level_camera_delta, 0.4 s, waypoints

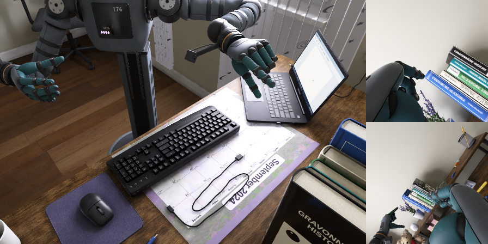R -328 395 592, 98 -17 14, 14 -2 -99, 96, tips 15 -12 123, 21 106 124, 4 106 125, -13 107 122, -28 104 102. L 173 370 483, 50 55 -67, 3 76 65, 72, tips 15 12 123, 15 -106 124, 6 -43 74, -10 -40 66, -21 -39 60. Camera 725, -1 70 72, 100 1 0

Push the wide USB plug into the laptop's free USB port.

R499500500500500500500 L514589523527469534499t500500500i501500500m500500501r500500500l500501500
